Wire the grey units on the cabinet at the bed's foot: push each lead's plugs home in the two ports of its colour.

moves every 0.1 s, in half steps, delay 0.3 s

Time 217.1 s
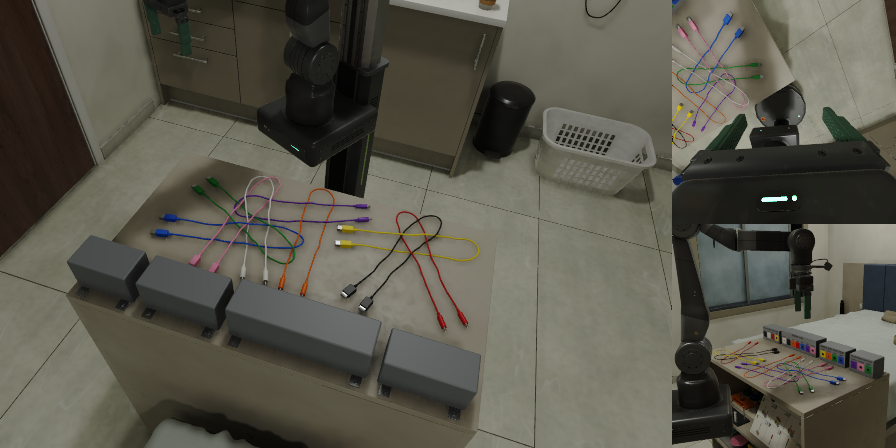C547 R416637507500600500428500570110e492561557

hold
B500501504
B499504516
B497509531
B496513545
B496516556
B495517564
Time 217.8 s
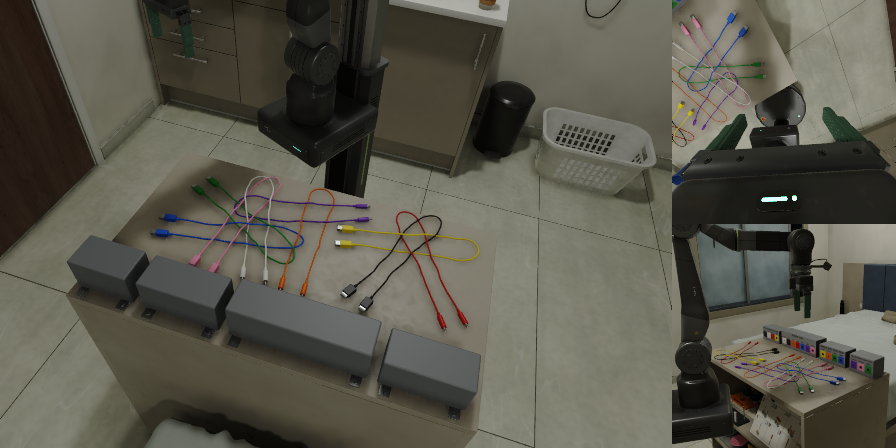C547 R419637504500600500426500567110e493561557

B494518568
B494519569
B494518566
B495516559
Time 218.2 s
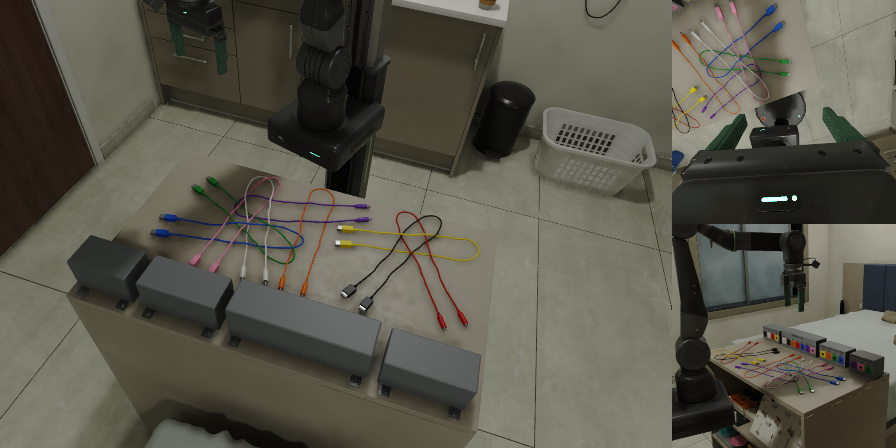C547 R439637486500600500415500553110e501561552

B496513548
B497510536
B498506522
hold
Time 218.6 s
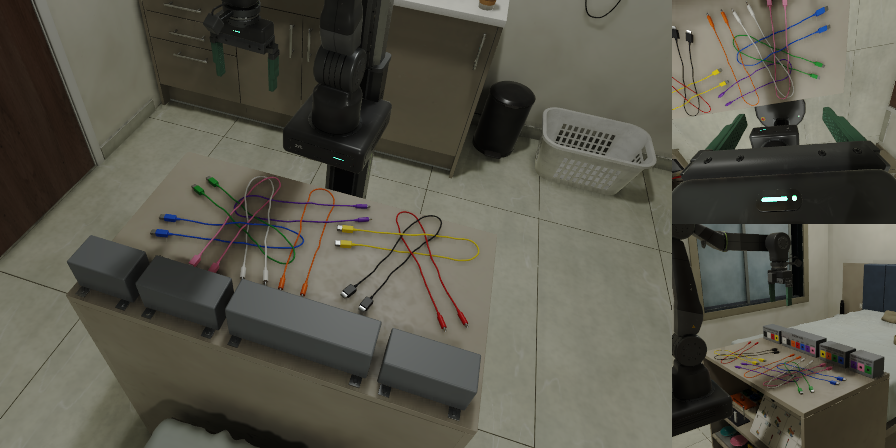C547 R465637472500600500406500535110e513561548

R498500501
hold
hold
hold
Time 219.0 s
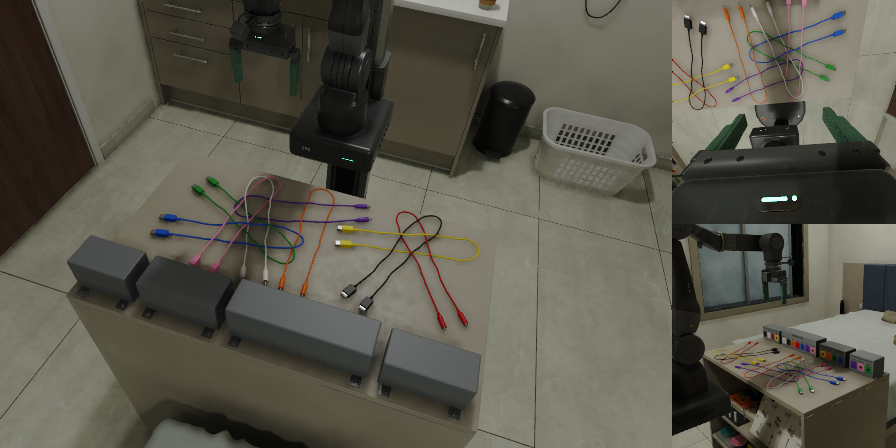C547 R472637469500600500405500530110e517561547

R499518520
R493538542498502501500
R485560556496506501500
R476580556496508501500
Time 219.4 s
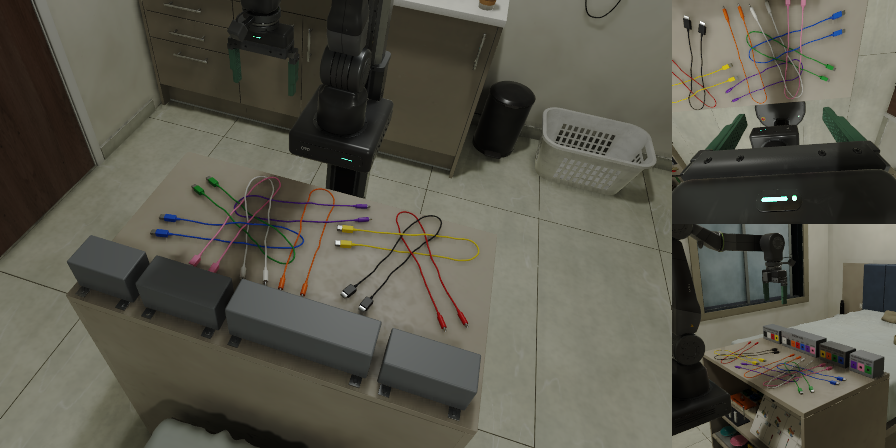C547 R472638469500600500405500530110e517561547

R466594534495508503500
R457598505495508503460
R450592470495510503460
R449582444495510503460
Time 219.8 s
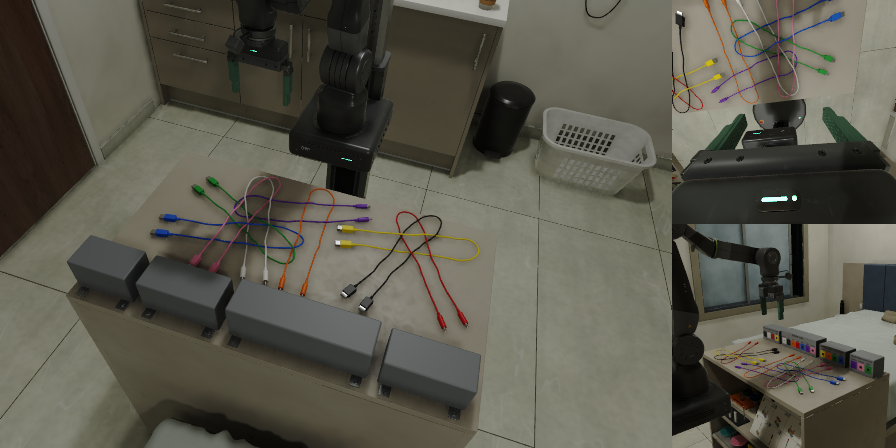C547 R468653480499600497406500535110e519561552

R450570426493510504500
R451558414493510504460
R455550407493512504460
R456544403493510504460
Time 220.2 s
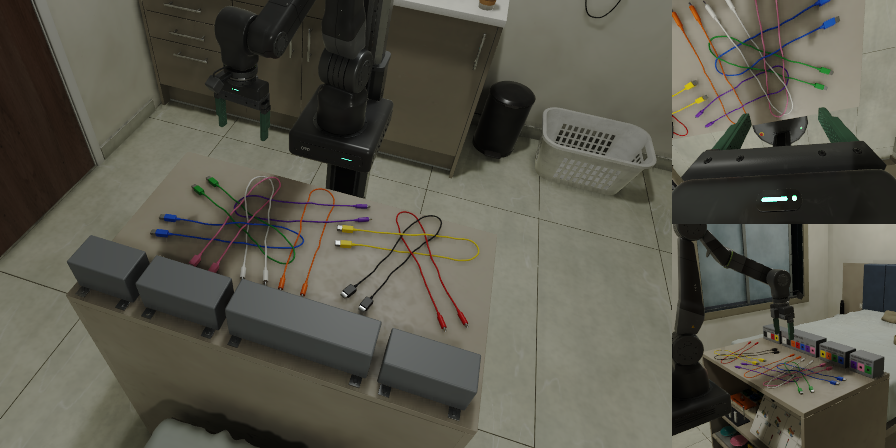C547 R457673472497600493409500541087e510562537

R459540402493508504471
R459536400493508504500
R463532407495508503500
R470526421495506503500
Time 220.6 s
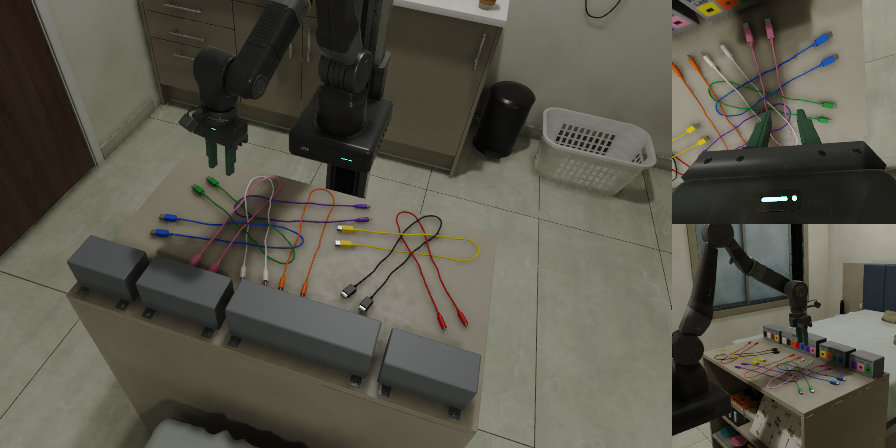C547 R446684452494599489412500548028e499568516

R477518440495504503500
R484512460
R492506477
R497502489
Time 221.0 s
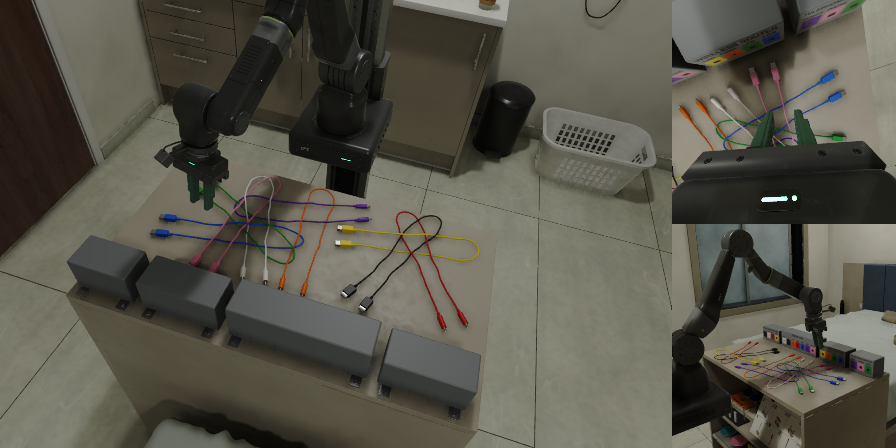C547 R438692433492599486415500553029e492578499

R501498496
hold
hold
hold
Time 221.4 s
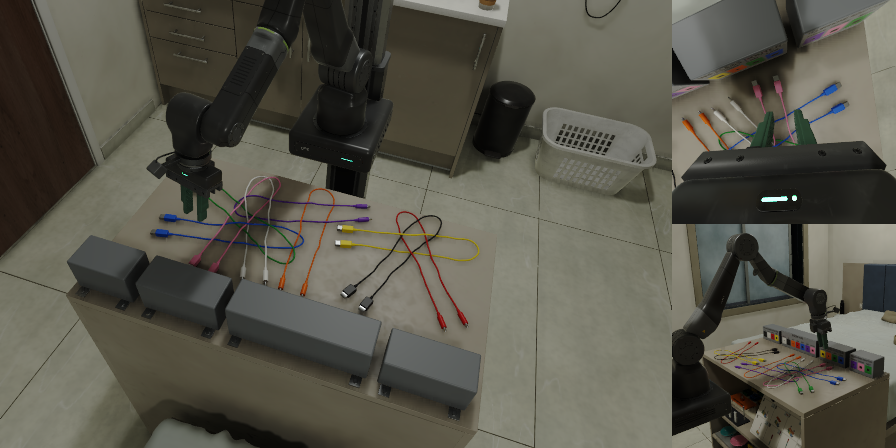C547 R436693428491599485415500553029e490581495

hold
hold
hold
R501498502
hold
R501498502
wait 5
R513506528500502500500
R523514560500504500491
R532518588500504500500
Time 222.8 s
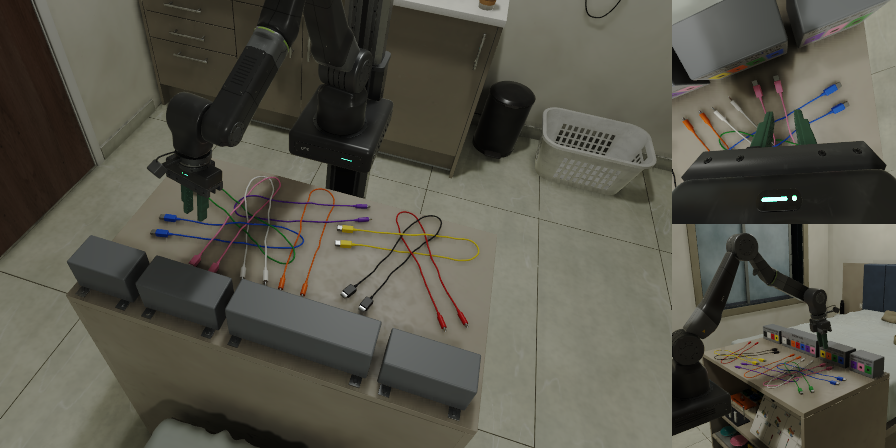C547 R437693428491599485415500553029e490581495

R540524604500506500500
R542526611500506500500
R542526611500506500500
R542528611500508500500
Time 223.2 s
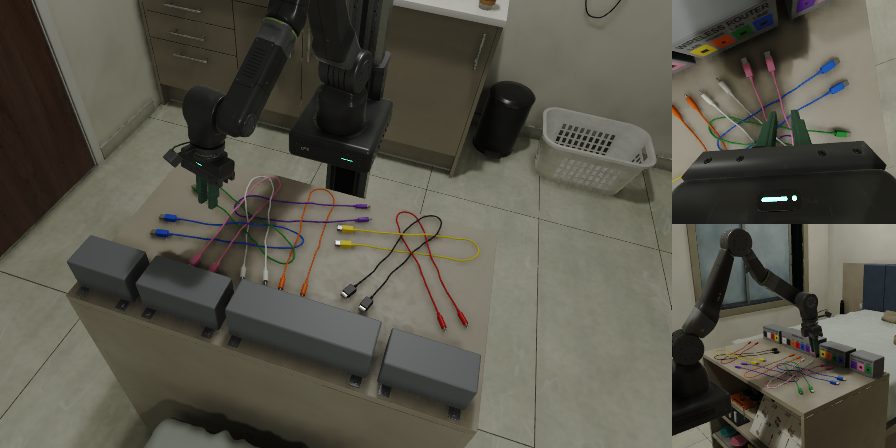C547 R442697442491599486417500556020e492577501

R544528612500508500500
R542528611502506501500
R538528604502506501500
R533524584
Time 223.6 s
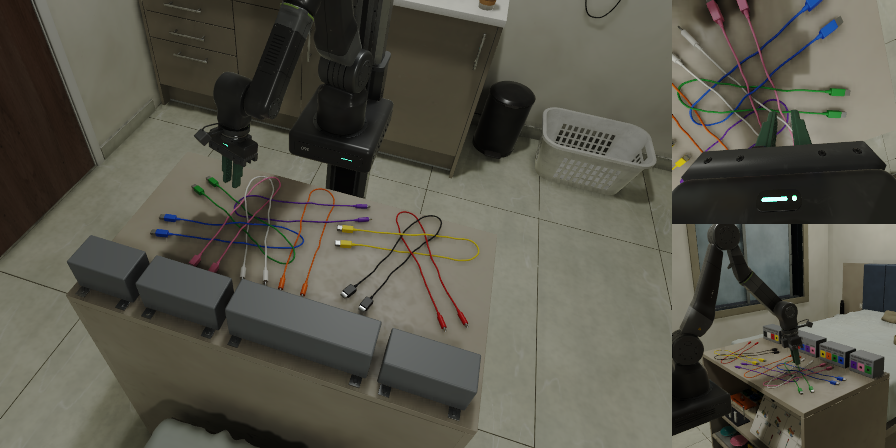C547 R451703467490598486420500560020e496571511

R524518563500502500500
R514512539500502500500
R509508521
hold
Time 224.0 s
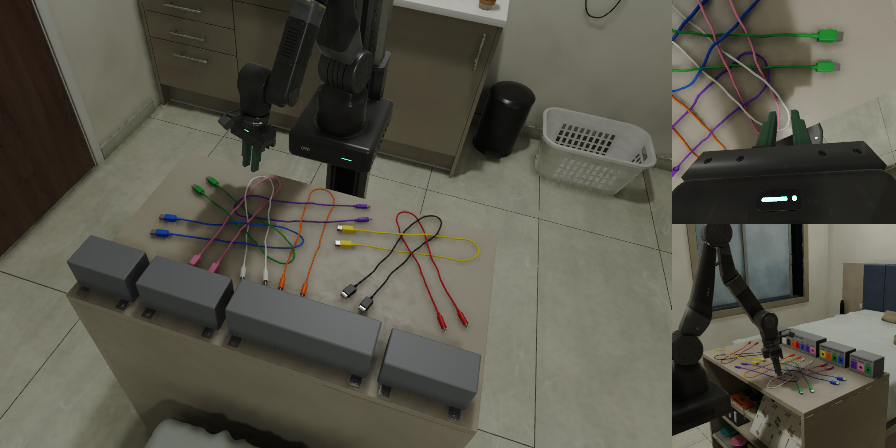C547 R459709488489598486422500563020e498568518

R501500502
hold
hold
hold
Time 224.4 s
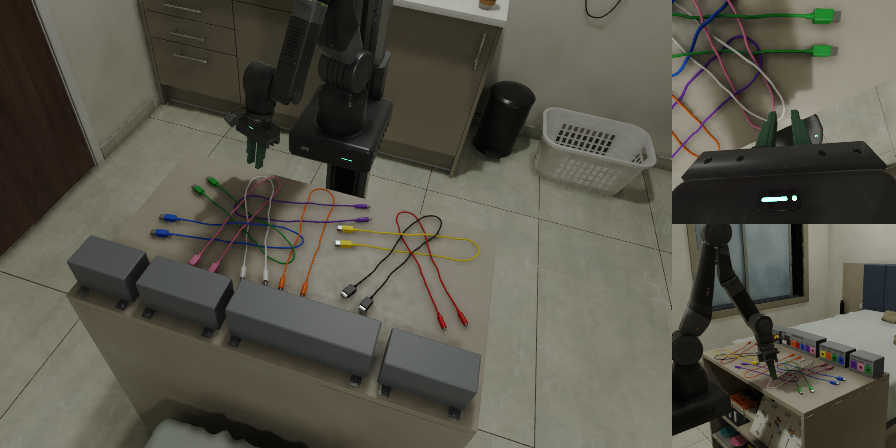C547 R461710492489598486423500563020e498568519

hold
hold
R500500500
hold
R500500500
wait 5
R501520496500500500490
R500538494
R498540493
R497532495
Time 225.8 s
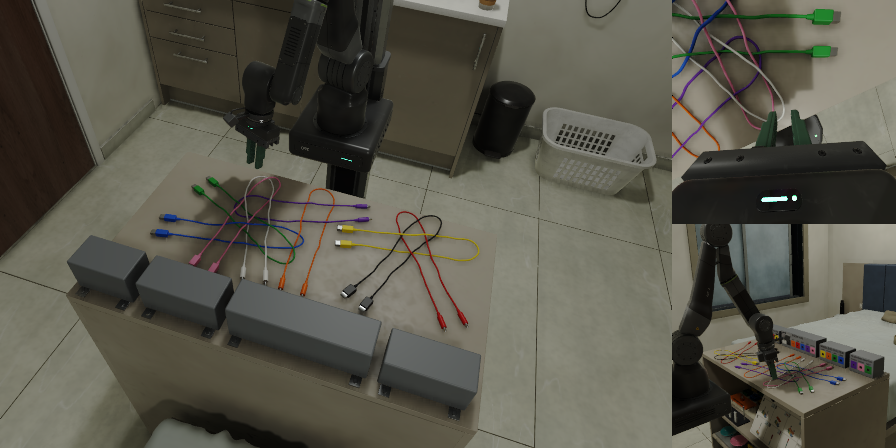C547 R460710492489598486423500563020e498568519

R499524498
R499520498
R500516500
R500512500
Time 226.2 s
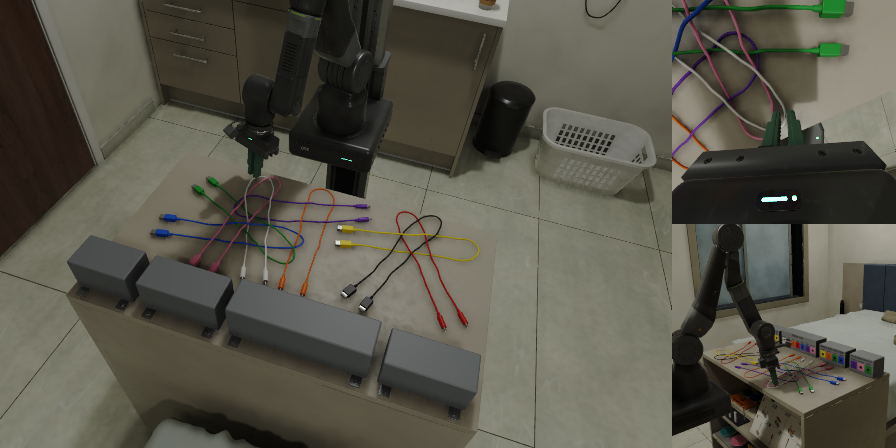C547 R460719490489598487423500563009e492573509

R500506500
hold
R500498500500500500491
hold
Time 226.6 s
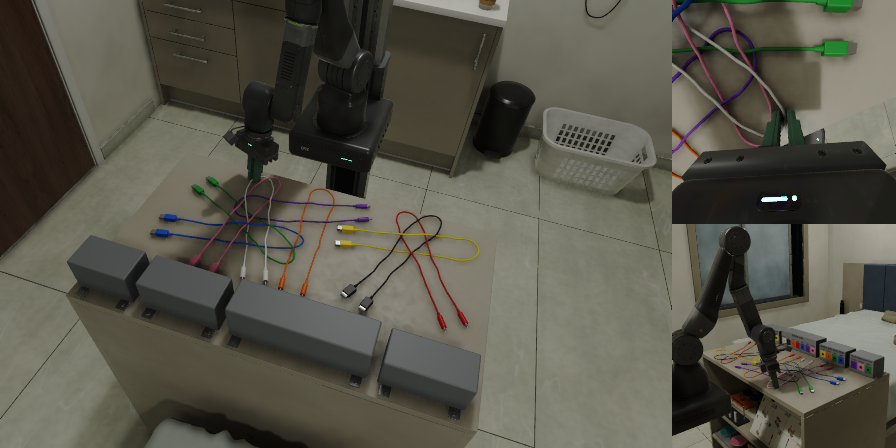C547 R460723490489598486423500563009e489576504

hold
hold
hold
hold
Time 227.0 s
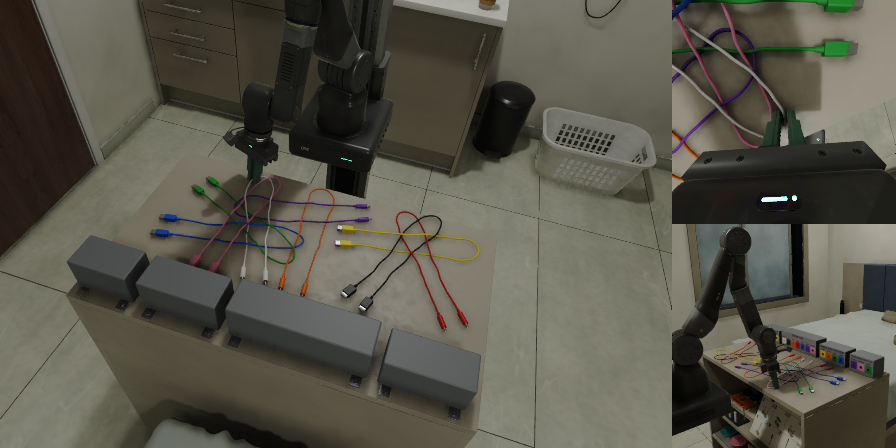C547 R459723490489598487423500563008e489576504

R501478498
R501454496
R504436495
R502424492
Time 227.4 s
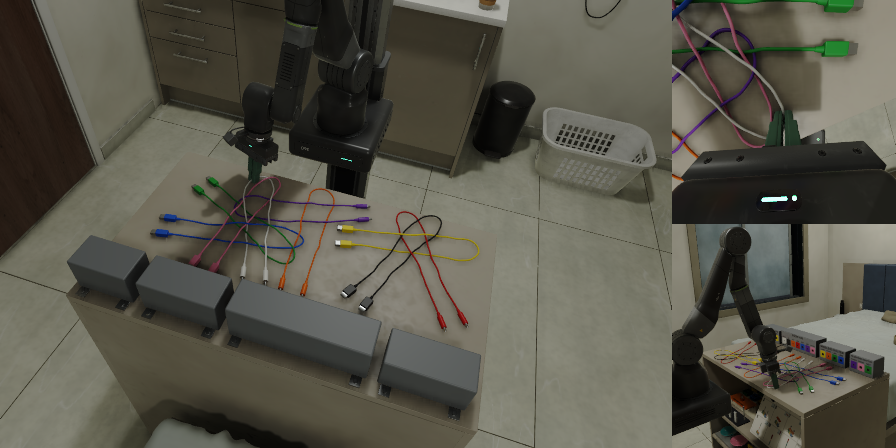C547 R459723490489598487423500563002e489576504

R501416490
R503416490
R504416487
R502416484
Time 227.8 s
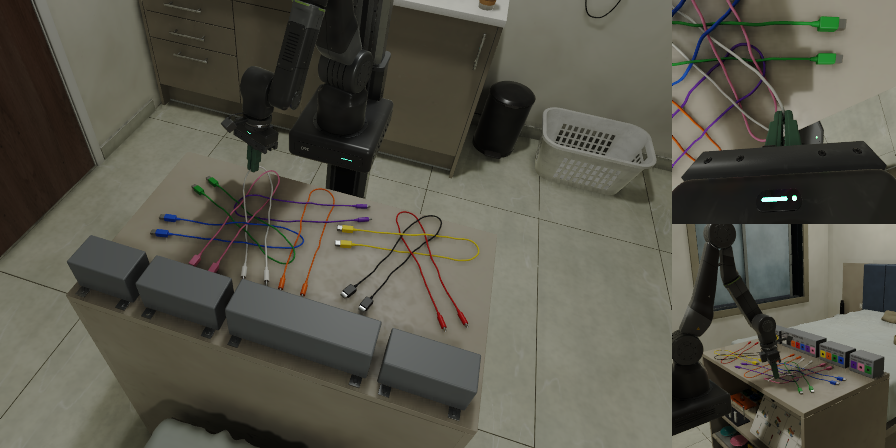C547 R460709488489598486423500563002e498568518

R503418482
R505418481
R506418479
R506420477
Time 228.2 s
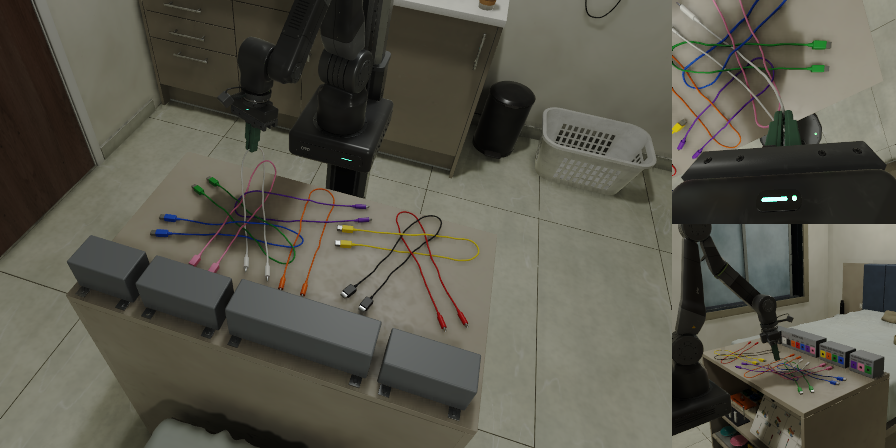C547 R460690485489598486423500563002e509562535

R505420474
R505420472
R508420471
R508422471
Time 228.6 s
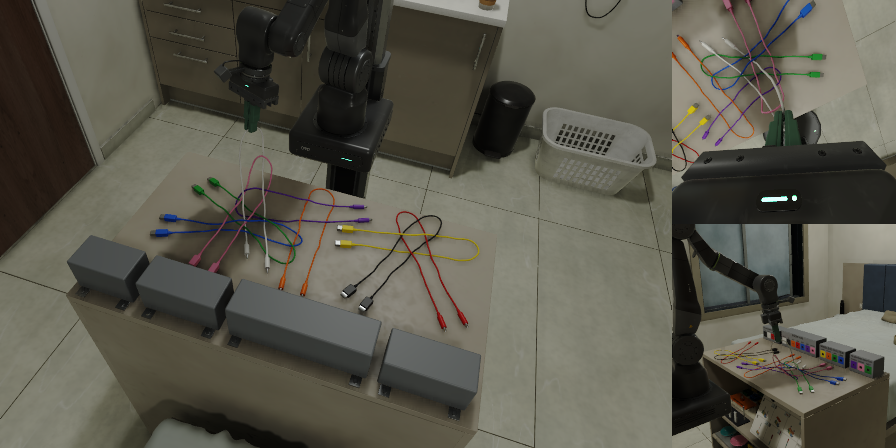C547 R461672480489598487423500563002e516561546

R508422471
R508422471
R508422469
R508422469
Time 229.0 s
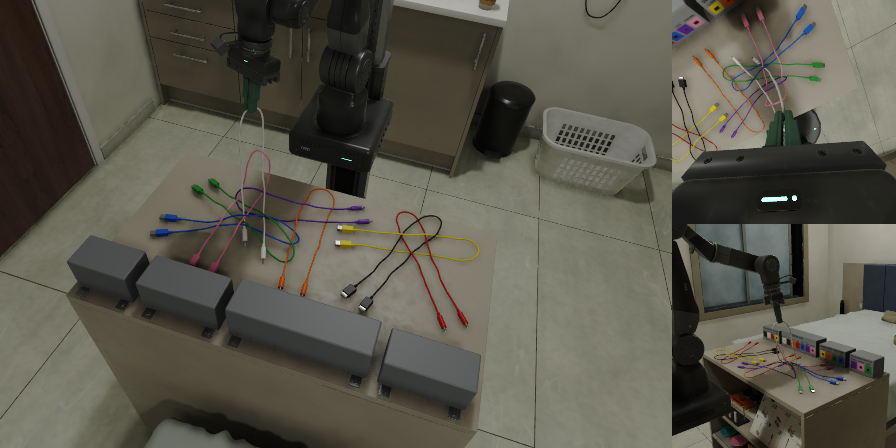C547 R463654474489598487423500564002e519561551

R506422471
R508422471
R508428471
R507434475
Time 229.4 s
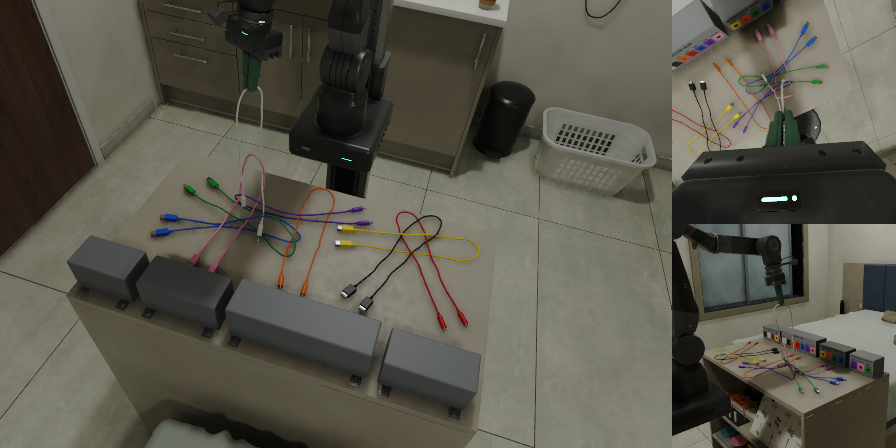C547 R464637467489598487423500564002e519561552

R505448481
R504460487
R502476492
R501488496
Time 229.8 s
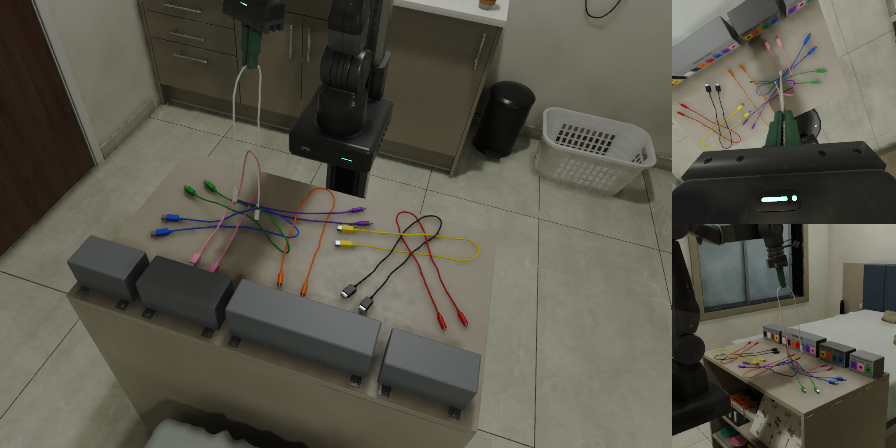C547 R466620461489598487423500564002e518561549

R501494498
hold
hold
hold
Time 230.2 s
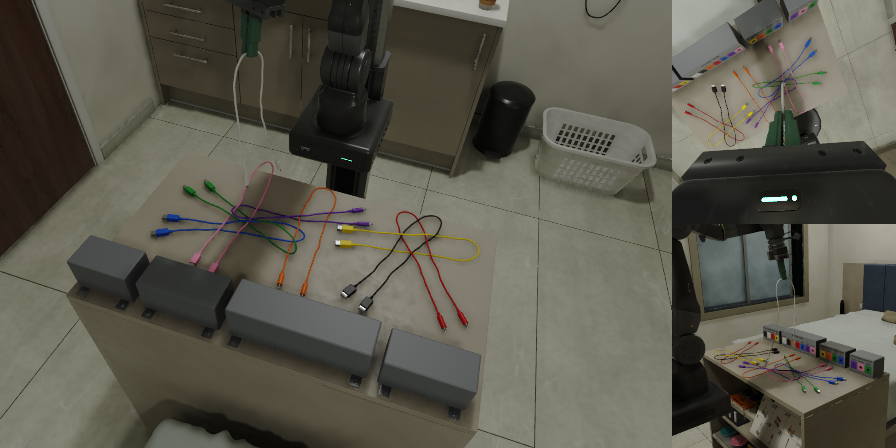C547 R466615459489599487423500564002e517561548

hold
hold
hold
hold
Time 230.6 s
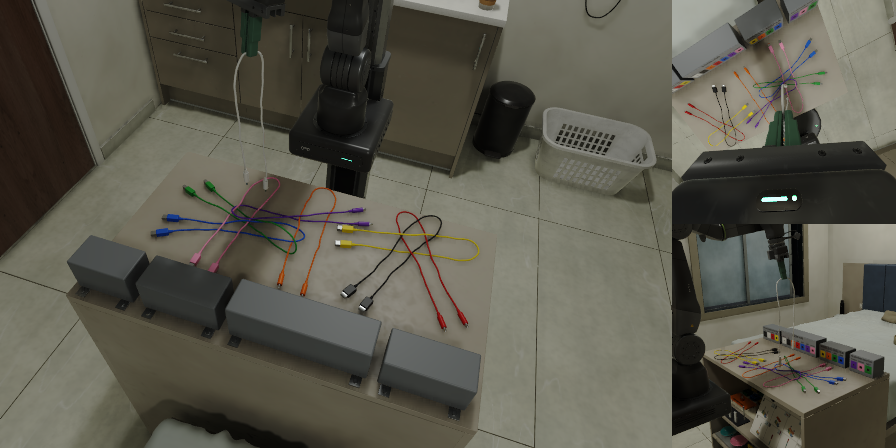C547 R466614459489598487423500564002e517561548

hold
hold
hold
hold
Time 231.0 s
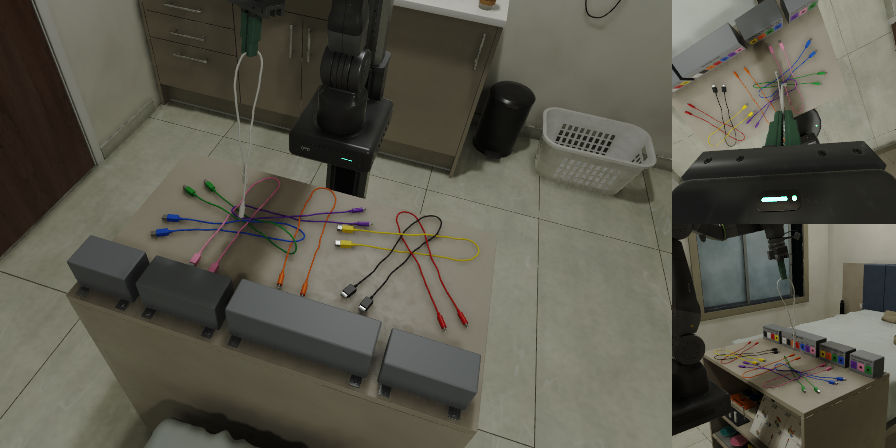C547 R466614459489598487423500564002e517561548

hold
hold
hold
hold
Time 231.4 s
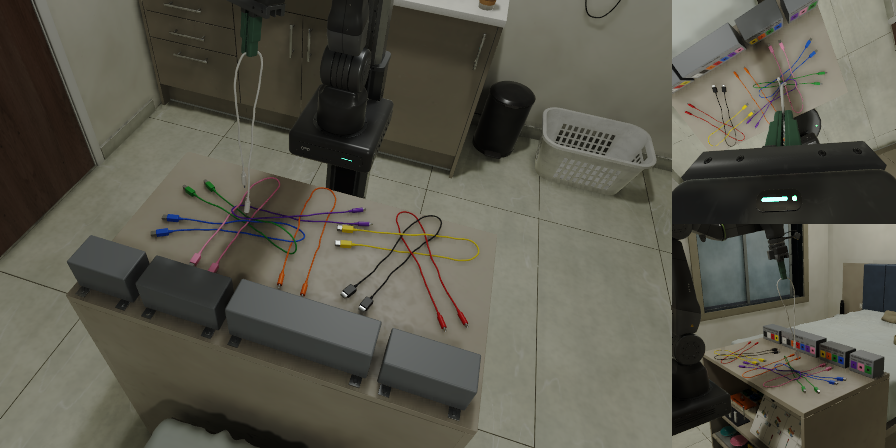C547 R466614459489598487423500564002e517561548

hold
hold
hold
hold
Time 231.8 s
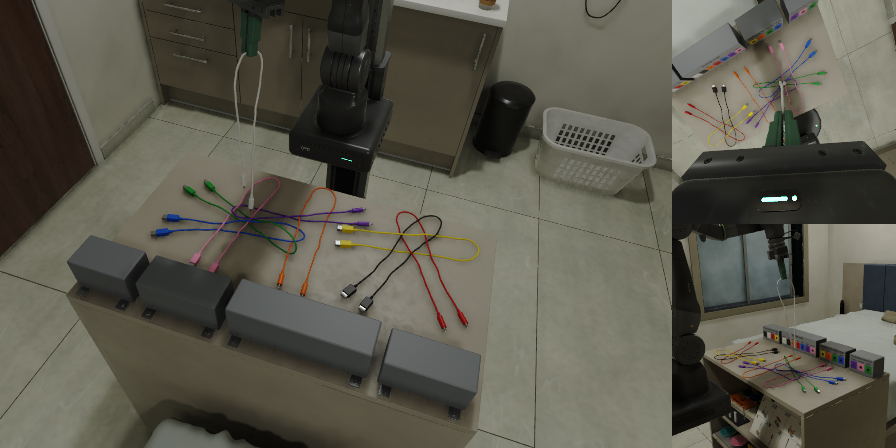C547 R466614459489598487423500564002e517561548

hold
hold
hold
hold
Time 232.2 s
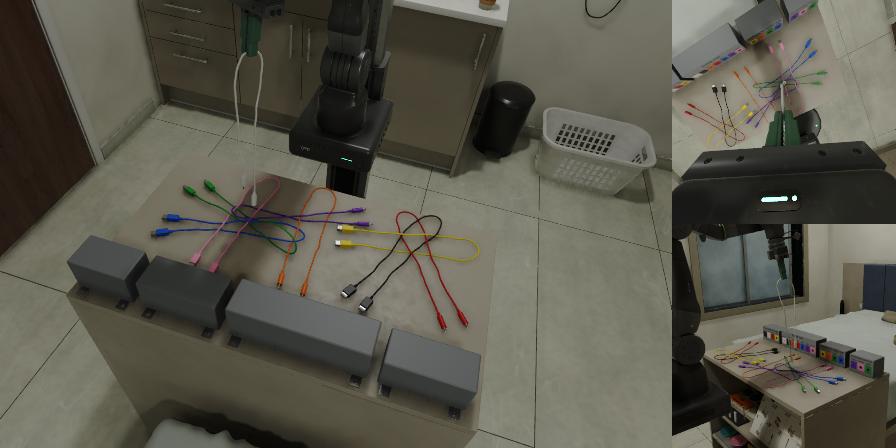C547 R466614459489598487423500564002e517561548

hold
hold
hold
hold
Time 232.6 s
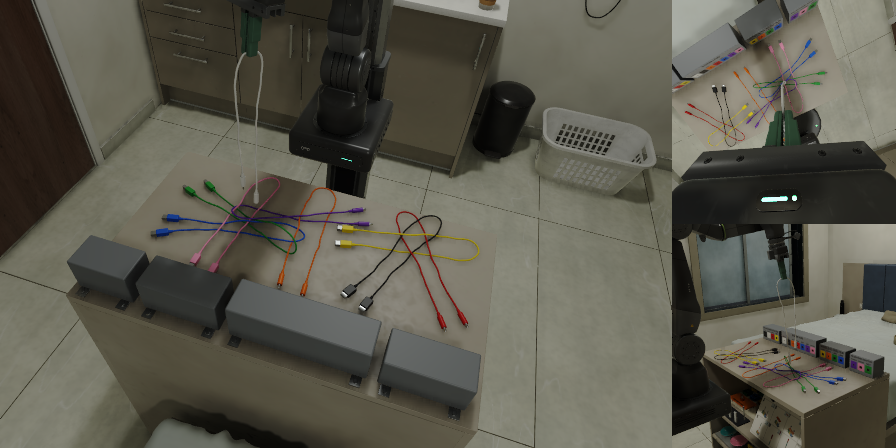C547 R466614459489598487423500564002e517561548

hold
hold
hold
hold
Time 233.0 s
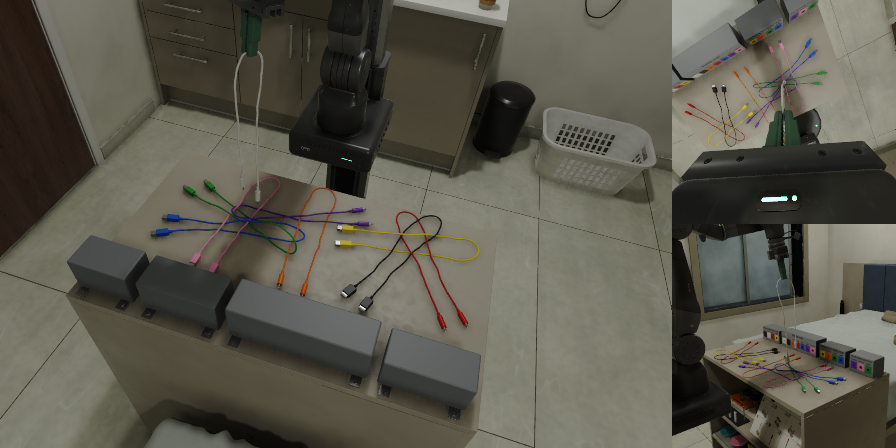C547 R466614459489598487423500564002e517561548

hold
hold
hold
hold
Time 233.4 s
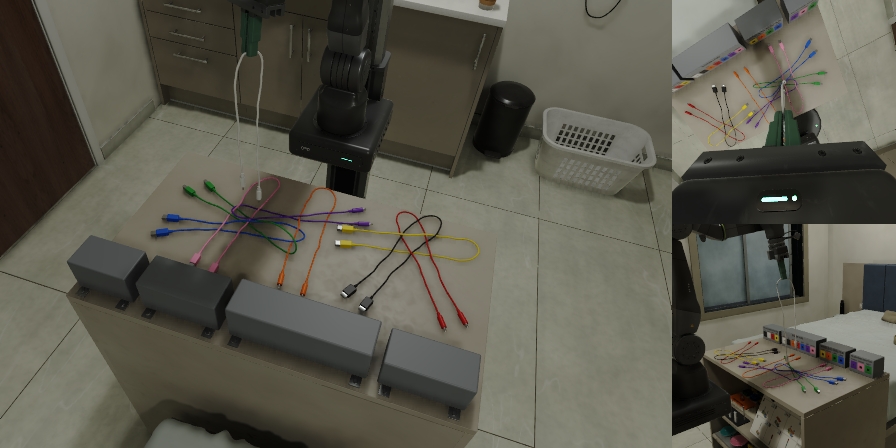C547 R466614459489598487423500564002e517561548

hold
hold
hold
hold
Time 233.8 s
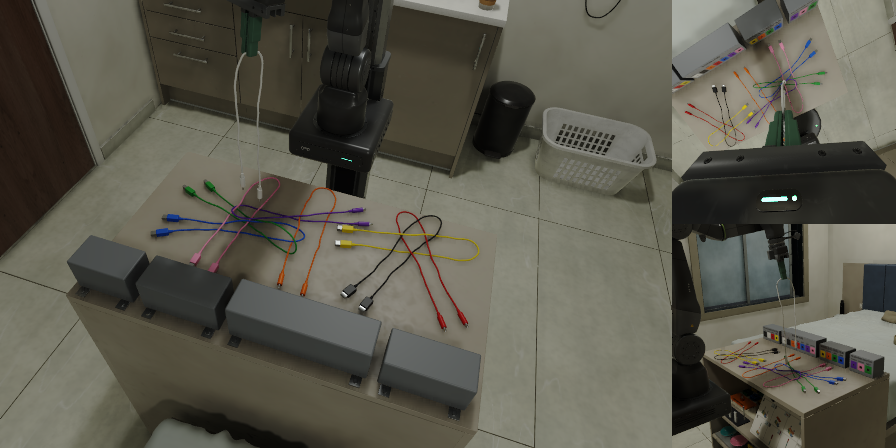C547 R466614459489598487423500564002e517561548

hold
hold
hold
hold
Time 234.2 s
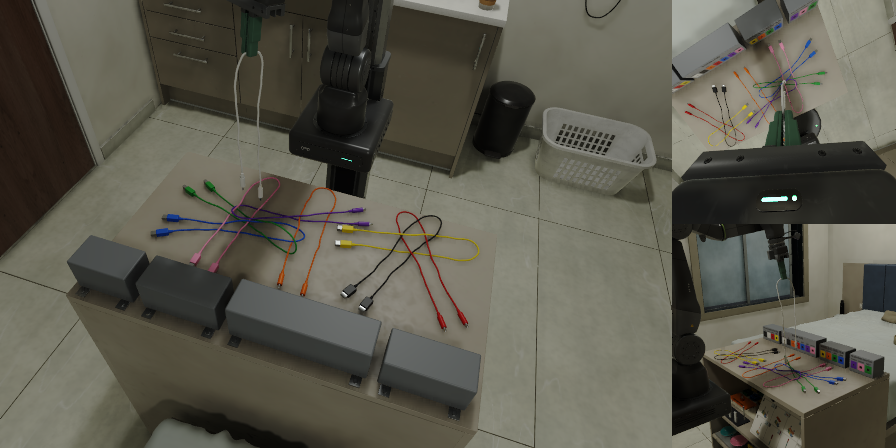C547 R466614459489598487423500564002e517561548

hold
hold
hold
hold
